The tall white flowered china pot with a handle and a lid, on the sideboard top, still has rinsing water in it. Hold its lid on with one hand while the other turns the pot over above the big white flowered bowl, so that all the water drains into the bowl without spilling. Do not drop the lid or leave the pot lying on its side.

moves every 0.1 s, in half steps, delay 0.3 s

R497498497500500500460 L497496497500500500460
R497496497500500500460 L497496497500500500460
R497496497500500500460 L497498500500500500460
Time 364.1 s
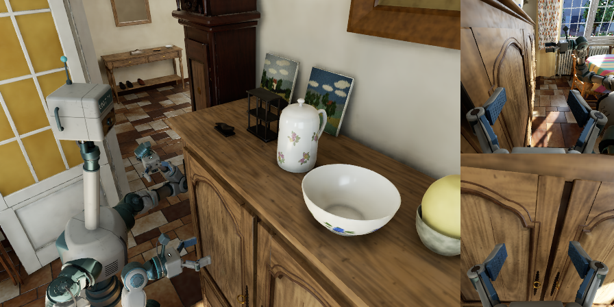C531 R471690422586506550550487415096e411755357 L418688525556508417417507445096e419752596

R498498499500500500460 L497498500500500500460
R498498499500500500469
hold
R496496499
hold
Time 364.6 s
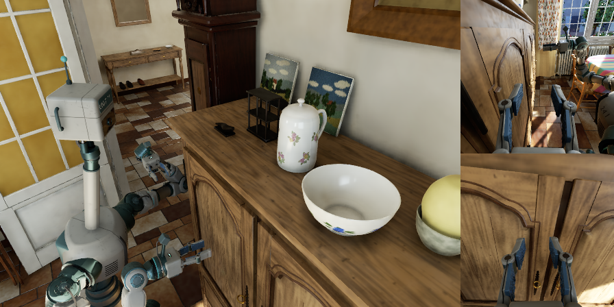C531 R471690422586507550550487415029e411755357 L418688525556508417417507445047e419752596

hold
hold
hold
L497496497
R495494496 L494492498
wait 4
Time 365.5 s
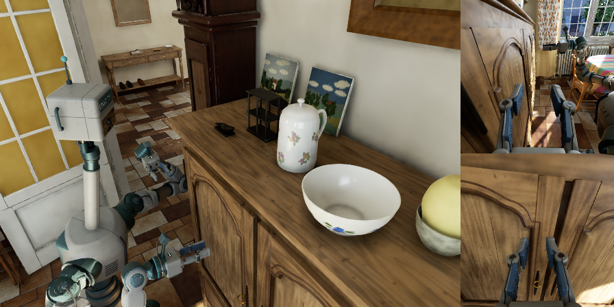C531 R471690422586507550550487415030e411755357 L418688525556508417417507445047e418751597

R496494499 L496494499
R493486499e496492499 L496486499e489498504
R493478499501500498500e491484498 L496480499e482492506
R493472499e488478498 L493474499501500498500e485488503
R496468499e489472501 L493470499e489482501
R497462497498500499500e487464503 L496462499e488476498
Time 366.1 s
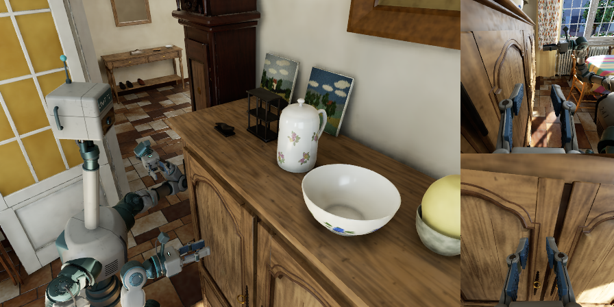C531 R470687422586506550550487415030e410752357 L418686525556508417417507445047e416749598

R496456499e486460501 L497456497e488470498
R496450499e486454501 L496450499498500499500e487464500
R497448497e490450502 L496448499e486460504
R498448499e493452502 L497448497e485456506
R498452499e492456504 L498452496e489458504
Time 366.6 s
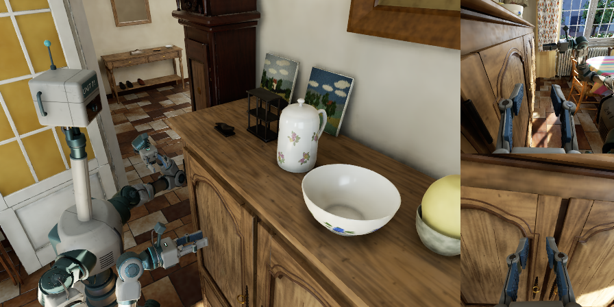C531 R470676422586506550550486415030e407741357 L417675525555507417417508445047e412741599

R497456497e490460502 L497456497e493464499
R497462497e487464503 L497460500e495470496
R497460497e487464503 L498460499e497468495
R497456497e490460502 L497458497e498466496
R497456497e492458504 L497456497e497462497
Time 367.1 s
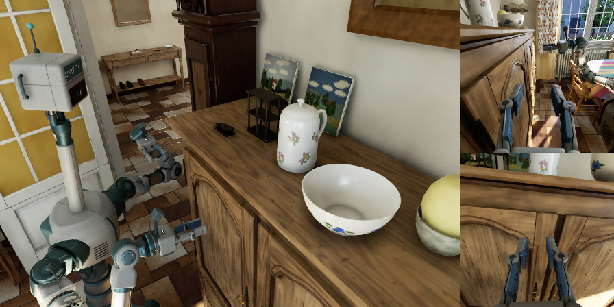C531 R470664422586506550550486415030e404729357 L417663525555507417417508445047e409729599

R498458499e492460504 L497458497e497464497
R498456499e493460502 L497458497e497464497
R497462497e492464501 L497462497e498468496
R497464497e492466501 L498460499e497468497
R497460497e493464502 L498460499e497466497
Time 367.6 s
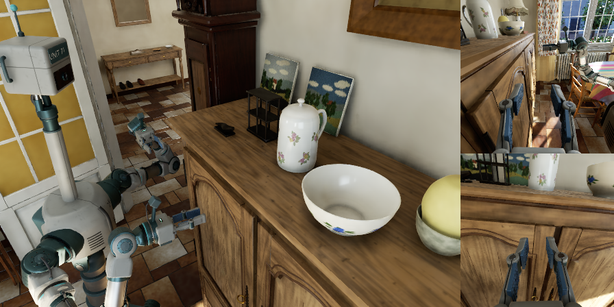C531 R470653422586506550550486415030e402717358 L417652525555507417417508445047e408719599

R497458497e495462503 L497458497e497464497
R497460500e495462503 L497458497e497464497
R498460499e493462502 L497458497e497464497
R497456497e496458502 L498456499e498462499
R497458497e496462502 L498458499e498464499
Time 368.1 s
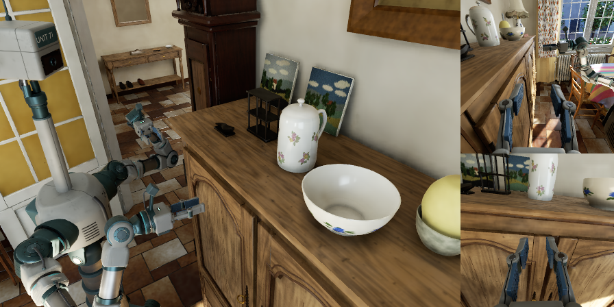C531 R470643422586506550550486415030e400706358 L417642525555507417417508445047e407709599

R497464497e496466502 L497464497e498468496
R497464497e496466502 L497464497e500468497
R497464497e496466502 L497464497e498468499
R498466499e496466502 L497464497e498468499
R498464499502500501500e497466503 L496462499e498466499
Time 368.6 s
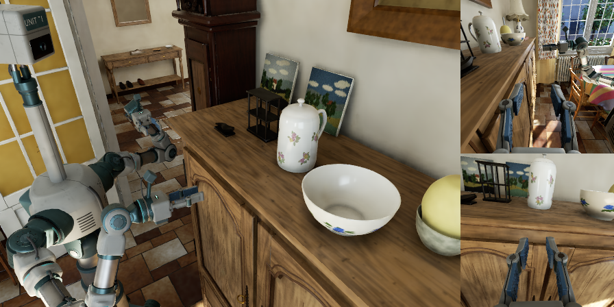C531 R470633422586506550550486415030e399696358 L417632525555507417417508445047e406699598

R497464497e497466503 L497464500e500468497
R497462497e497466503 L498464499e498468499
R497466497e496468502 L497464497500500500500e498468499
R497464497e496466502 L497462497e500466497
R497460497e497462500 L497460497e500464497
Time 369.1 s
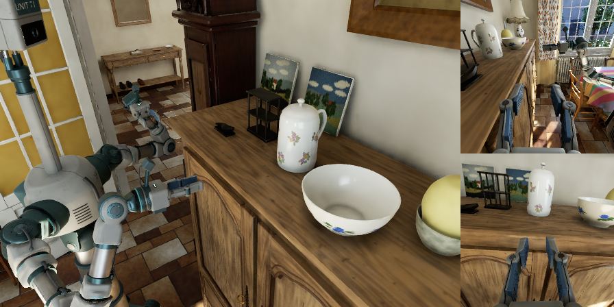C531 R470624422586506550550487415030e398686358 L418623525555507417417508445047e406690598

R497458497e499462502 L497460497e498462499
R497462497e499464502 L497462497e498464499
R497460497e499464502 L497460497e497464500
R497460497e499462502 L497458497500500500500e497462500
R497460497e499462502 L496458499e500462497
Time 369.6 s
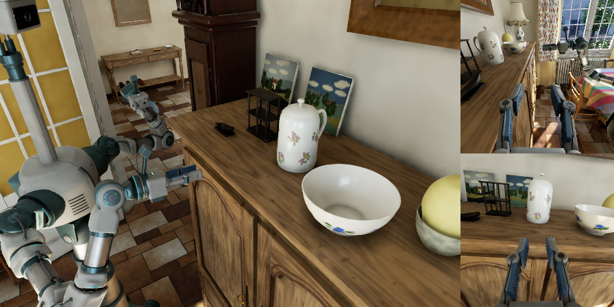C531 R470614422586506550550487415030e397676358 L418613525555507417417507445047e405680598

R497458497e499462502 L496458499e501464498
R497458497e502460501 L497458497e500462500
R496464499e499466502 L497464497e500468497
R497462497e499464502 L497462497e500466497
R497458497e502460501 L497458497e498462499
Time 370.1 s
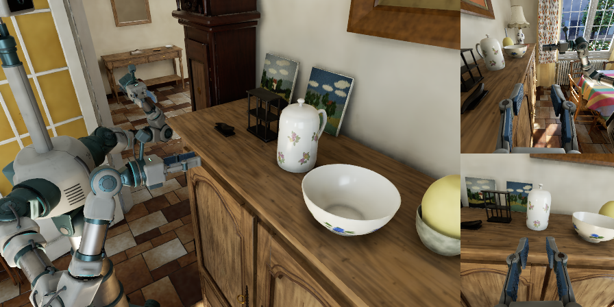C531 R471604422586506550550487415030e397666358 L418602525555507417417507445047e405670598

R497460497e502462501 L497458497e499462502
R496464499e500466500 L496464499e498468499
R496468499e499468502 L496468499e501474496
R497472497e497472500 L497472497e504478493
R497478497e496480499 L497478497e502484494
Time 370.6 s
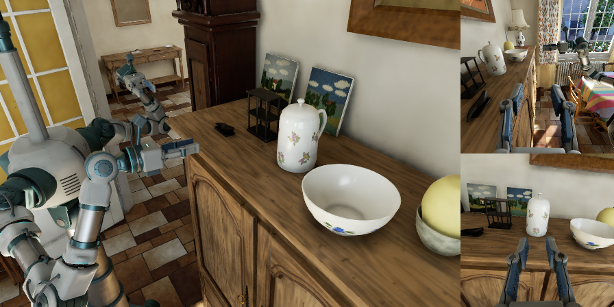C531 R471594422586506550550487415030e397656358 L418592525556507417417507445047e405660599

R497486497e497488500 L497486497e500490497
Le497496497
hold
hold
hold
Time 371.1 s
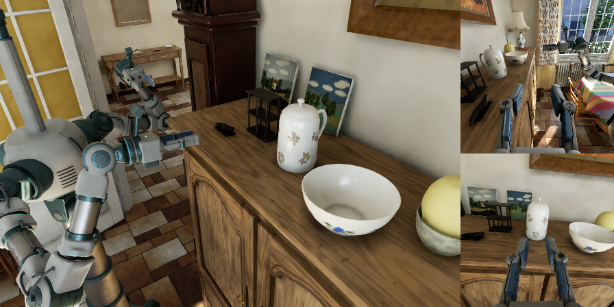C531 R471590422586506550550487415030e396651357 L418588525555507417417507445047e405656597

hold
R494492498 L496492499
R494482498e500484500 L496482499e497486503
R497474497e498474499 L495474496e495476503
R497476497e498476499 L495476496e493478502
Le494492501
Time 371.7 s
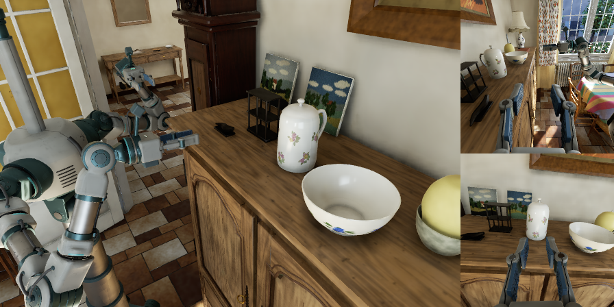C531 R471589422586506550550487415030e396650357 L418587525555507417417507445047e404655598

hold
R497496497 L497496497
hold
hold
hold
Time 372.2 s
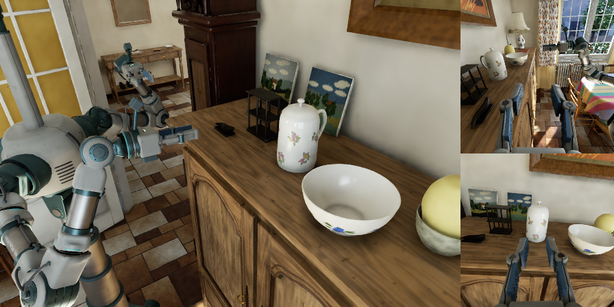C531 R471586422586506550550487415030e395647357 L418584525555507417417507445047e403652599

R493496502497498500500
R491496514493494499500e501488498
R487496528488488498500e503478497
R481498542481482498500e500466490
R475500552476478498500e500452487
R469502560473474498500e502444491 L496496499
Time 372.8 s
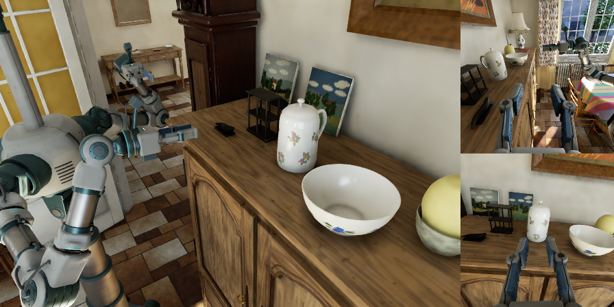C531 R470586424585508552553484417030e396644356 L418584525555507417417507445047e403652598

R465506562468470497500e496438486
R462512559466468498500e493430486
R458514551467466499500e484422484
R456516541469466500500e477416484
R456514526472468500500e468418482
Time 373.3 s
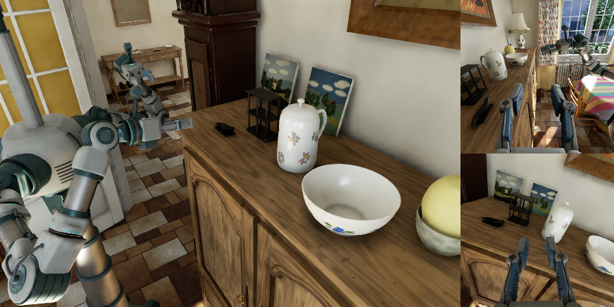C531 R463587440572521567569463438030e395628353 L418584525555507417417507445047e403652598

R459510513476472501500e461416484
R463502498482476503500e455416486
R469494485487480503500e449422486
R475482474494484501500e443430487
R481472463501490498500e436434489
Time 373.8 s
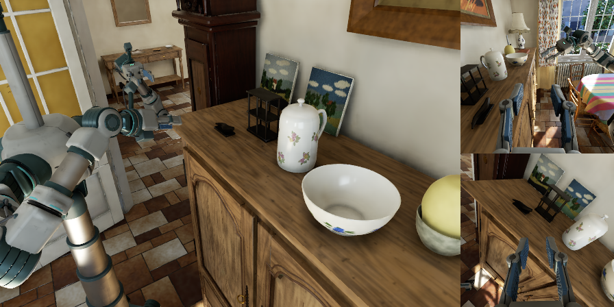C531 R453592449552540576582451470030e385605348 L418584525555507417417507445047e403652598

R487462453505496497500e434444489
R490452446511502493500e432452491
R493444440515506491500e434462492
R497440435516508490500e437470492
R498440433517510488500e441476493
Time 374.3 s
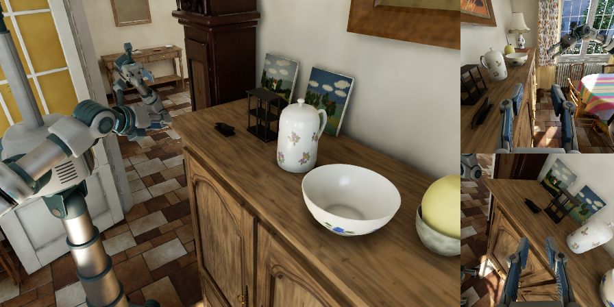C531 R448585440545540580583449479030e367589344 L418584525555507417417507445047e403652598

R498440433520512488500e445482494
R498446436519512487500e450490495
R497450441516512487500e458494497
R496458448513510490500e467496496
R496466458512510492500e474498497
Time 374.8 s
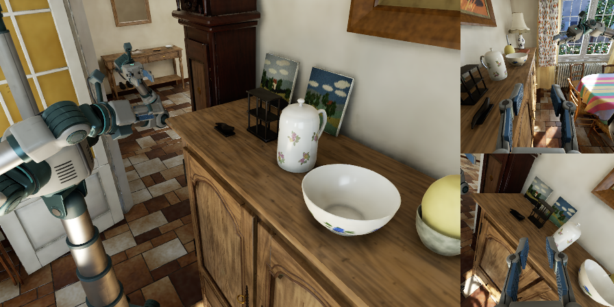C531 R448570423555521581575446463030e351583342 L418584525555507417417507445047e403652598

R495476468508508494500e481500498
R495484481505504497500e490500500
hold
R498496499
hold
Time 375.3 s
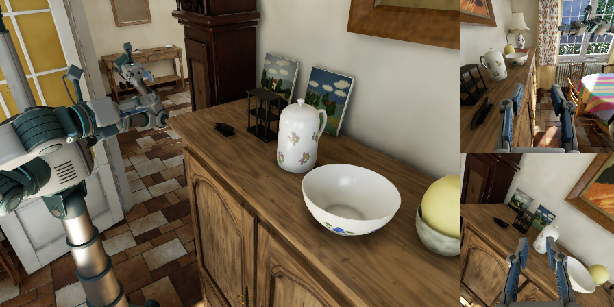C531 R448561411563507578568445451030e344583341 L418584524555507417417507445047e403652598

hold
hold
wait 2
R496498502
hold
hold
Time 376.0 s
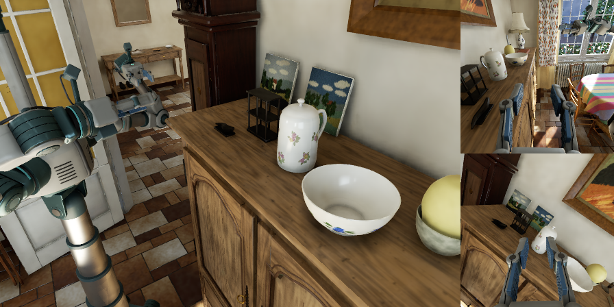C531 R449561411563507578567445450030e344583341 L418584524555507417417507445047e403652598

hold
B502497503
B505492510
B509485519
L499496489502500501500 B513478528
B518472536
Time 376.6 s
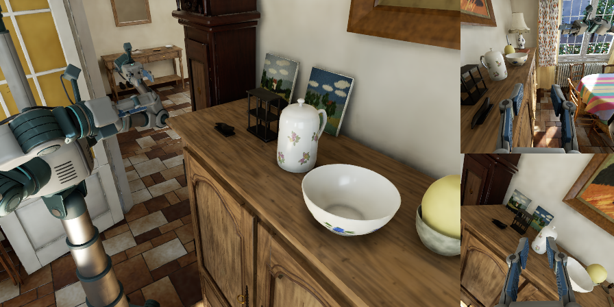C531 R449561412562507578568445451030e346583339 L418584525556507417417507444047e402652597

B522466544
B525461551
B529456558
B533452563
R500498500 B535449568
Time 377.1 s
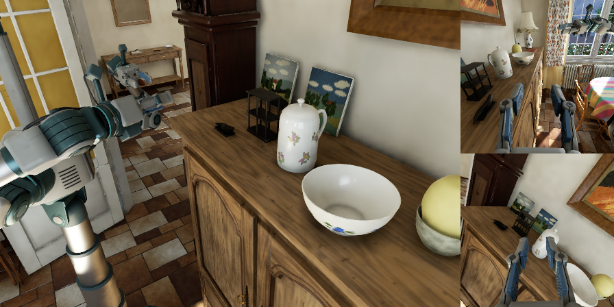C531 R463561410552507585573445460030e373584323 L416584518566508426425507434047e390651588

B537447572
B539445575
B540443577
B540442577
B540441577
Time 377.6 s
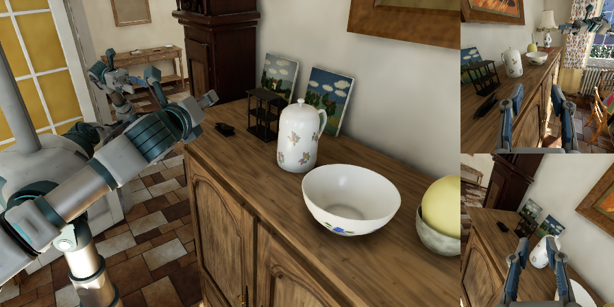C531 R489561411528507596581445480030e426583306 L417584504583508445444507417047e374652565

B540442577
B539444575
B537447571
B534450567
B532453562
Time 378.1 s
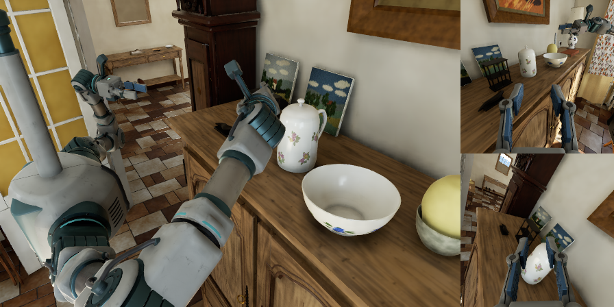C531 R518561422499507600584445504030e488583303 L422584490595508471471507405047e364652536

B529457556
B525462550
B521468543
B517474535
B513480526
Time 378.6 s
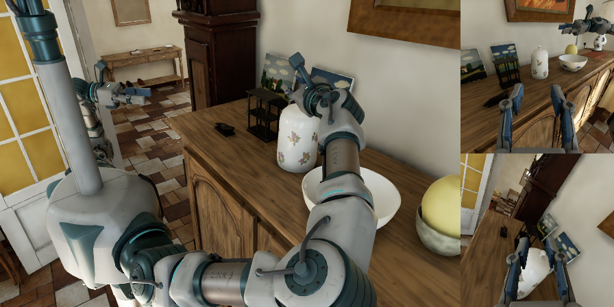C531 R539561436476507597580445524030e535582313 L430584480600508494494507400047e362653512

B508486517
B504493509
hold
hold
hold
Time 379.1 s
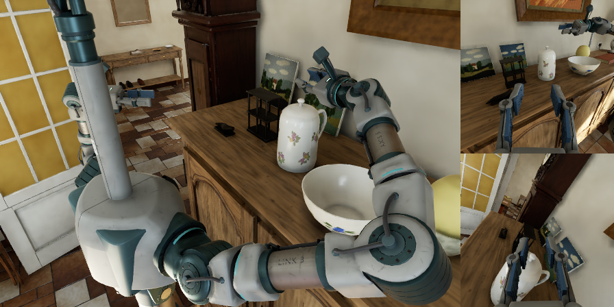C531 R547561445466507594577445532030e552582320 L434584477600508505504507400047e363653503

hold
hold
hold
hold
hold
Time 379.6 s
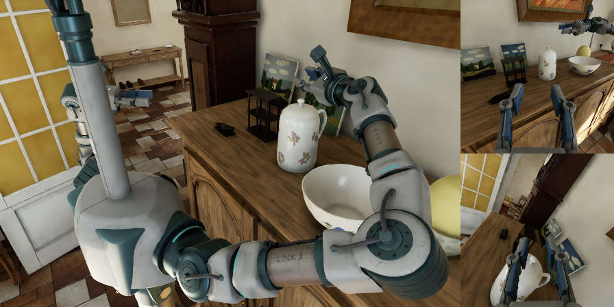C531 R545561446466507594577445532030e553583320 L432584478600508505504507400047e362652503

hold
R500498497 L500498497
R501504498494500501500 L507496498500506500500
R504512498487500500500 L514496499501512498500
R511520496480502502500e498492509 L524494499501520498500
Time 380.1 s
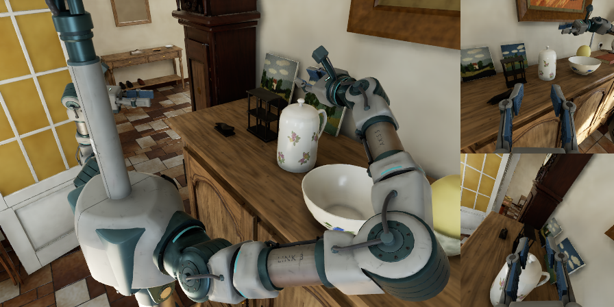C531 R546561445466507594577445532030e553583319 L433584477600508505504507400047e362652503

R516526493475502502500e502496510 L534490497503526500500
R517532488471500507500e504496511 L546484494506530499500
R517534483468498510500e504498511 L556478492506534499500
R516536477471496513500e508506512 L563474487506534502500
R515536476472494516500e514514514 L568470483507534504500
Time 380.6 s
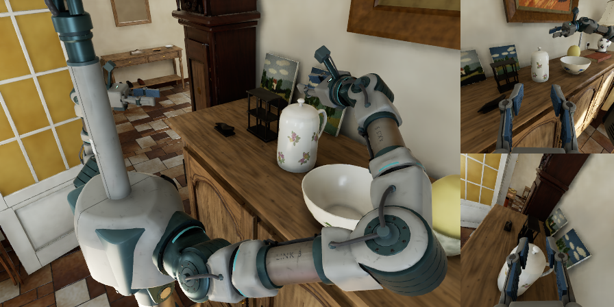C531 R549567445466522592578453540030e552581321 L440583477599508488487509401047e366652505

R513532475473490520500e518516520 L572466482509534505500e567446535
R515528476477488522500e521518522 L578464481508532506500e603450538
R518522478480486525500e521520525 L586462477508530509500
R521520484483486527500 L591462474510528510500
R528518492484488529500 L591462471508526512500
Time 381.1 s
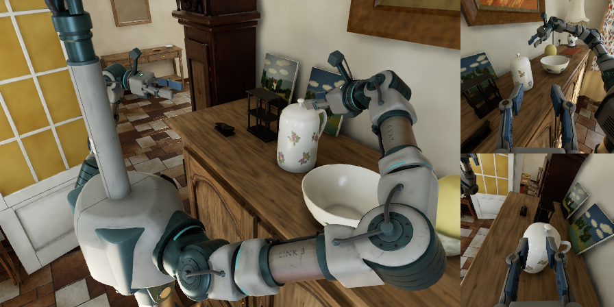C531 R553577440456539581581477555030e556585325 L458576475590514458456513411047e380638513

R531518500483490527500 L589462470507522514500
R537518515482494524500 L591464471507520514500
R543522530484498523500 L590468473507518516500
R547532547481502520500 L588472474507516516500
R550540559476504517500 L587474476506514515500
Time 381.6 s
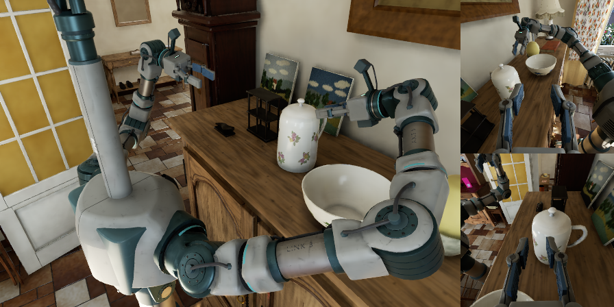C531 R562583438438539568576508565030e560587335 L483567469574527439434512426047e413621515

R544546570473508511500e500498614 L580480478503510515500
R534550575472512506500 L569486482504508514500
R523548573474514500500 L554488485504506511500
R513544565476512498500 L541490487502504510500
R505534551480510496500 L529494490502502507500
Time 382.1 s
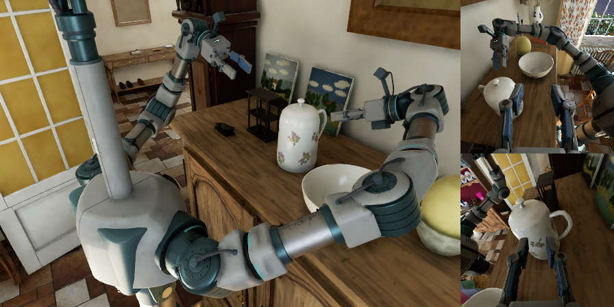C531 R576594453434543561575534557030e561588361 L508561464559541431423504437047e436604506

R499524536485510496500 L518496494500500503500
R496510517493506496500 L505496497499500502500
R495500503 L498496496500500500500
hold
hold
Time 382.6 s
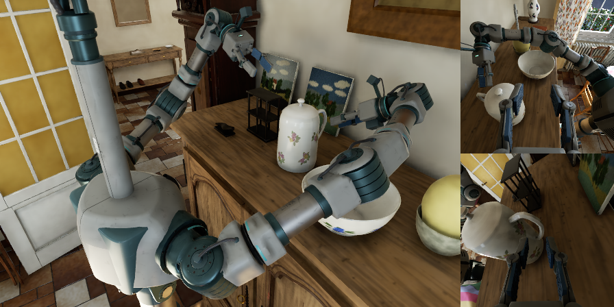C531 R580604468439554558580542543030e558590378 L519560462553546429420499439047e443599500

hold
hold
L493498502
R492498501 L492498504
L492496504
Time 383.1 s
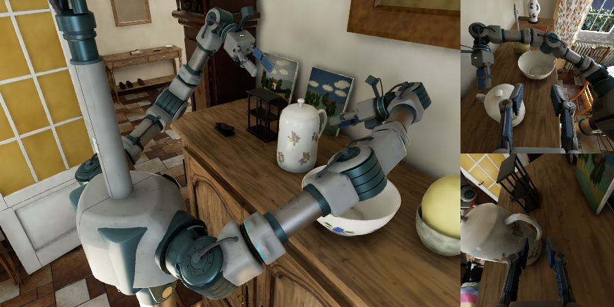C531 R580604468440555558580542543030e558590378 L519560462553546429420499439047e443599500

hold
hold
R493498499 L496498499
R488506505
R483516512 L496500499
R480518515 L496500499
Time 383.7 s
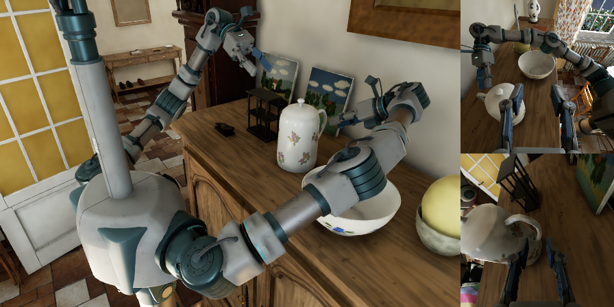C531 R579604468440555558580542543030e558590378 L518559462553546429420499439047e443599500

R477518515 L497500497
R473520520
R471522523 L497500497
R471520523 L497500497
R473516520 L497500497
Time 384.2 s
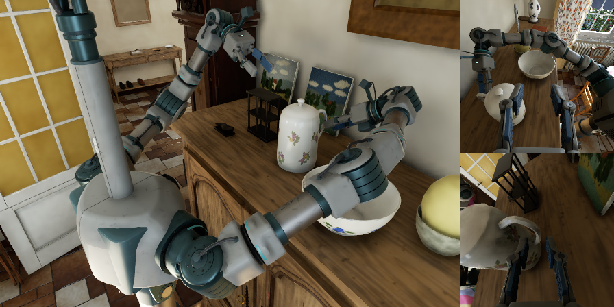C531 R576609472440555558580542543030e559591377 L519560462553546429420499439047e443599500

R477510515e494500516
R482506509 L497498497
hold
hold
hold
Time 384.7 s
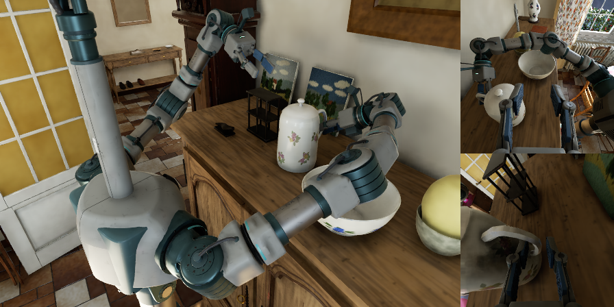C531 R570615477440555558580542543030e558591378 L519560462553546429420499439047e443599500

R496498499498500499470
L494498501
hold
hold
hold
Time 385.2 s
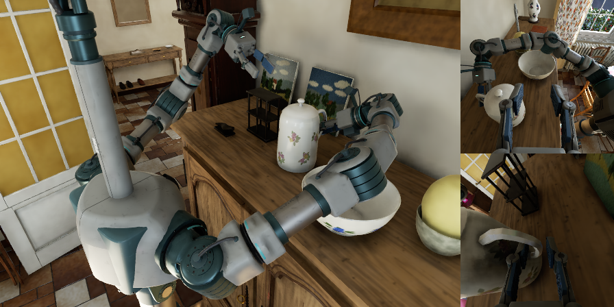C531 R569615478440555558580542543026e558590378 L519561461553546429420499439047e443599500

hold
R496492499
R494484498
R494470498
R490454497499498504500
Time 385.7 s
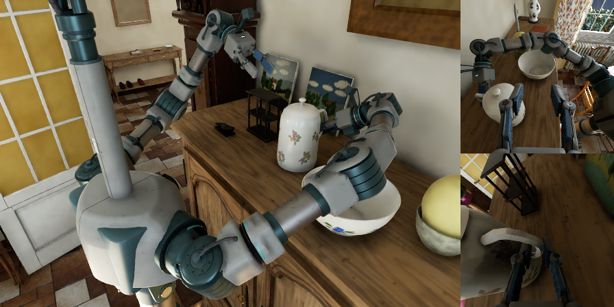C531 R569615478441556558581541543019e558590378 L519561462553546429420499439047e443599500

R478448492499492504500
R460444488499486504500
R443448484499480504500
R427456479497474503500
R421464476497472503500
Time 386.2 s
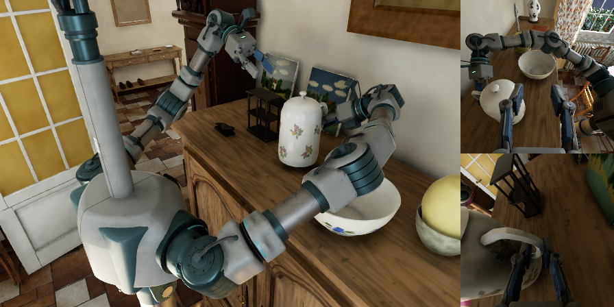C531 R568607477438556556579540547019e556587380 L520561462553546429420499439047e443599500

R425472475497474503500
R435480478499478504500e491492508
R447484480498482506500
R459488484496486505500
R469490487497490503500
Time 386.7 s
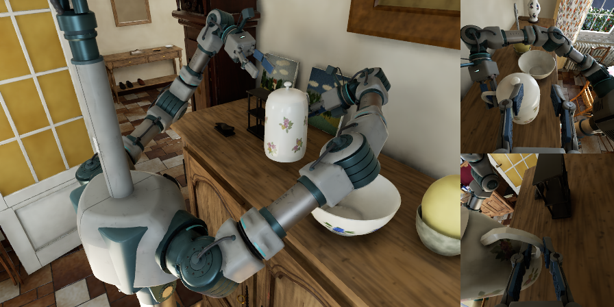C531 R550598472428556540566540564019e554582378 L519561462553546429420499439047e443599500

R479494491
hold
hold
R495494496495498503500
hold
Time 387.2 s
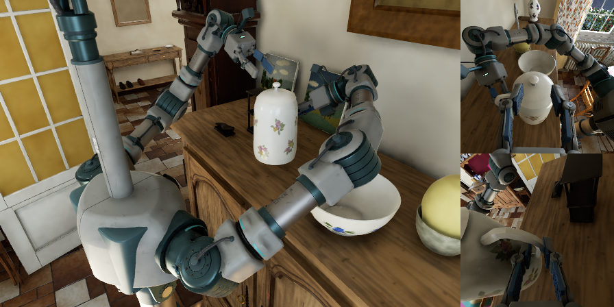C531 R542597469424556534560540570019e554581377 L519561462553546429420499439047e443599500

R496494499496500505500
R494494498496502505500
hold
hold
hold
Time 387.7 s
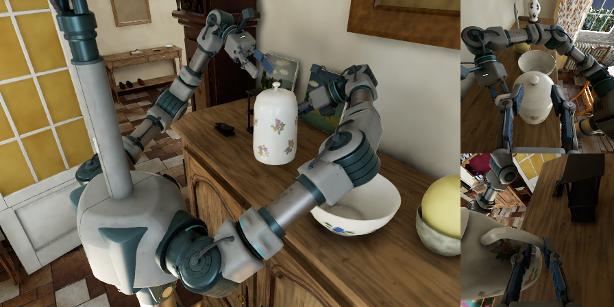C531 R542597469423555533559541570019e553581378 L519561462553546429420499439047e443599500

R495494496495500503500
L495496496
hold
hold
R495494496
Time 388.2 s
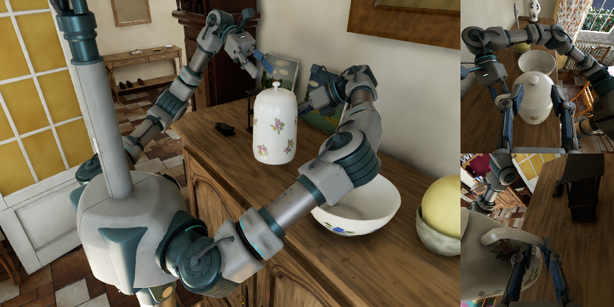C531 R542597469423555532559542569019e553581378 L519561462553546429420499439047e443599500

hold
L495500496
L506508489
L518514481
L526518475
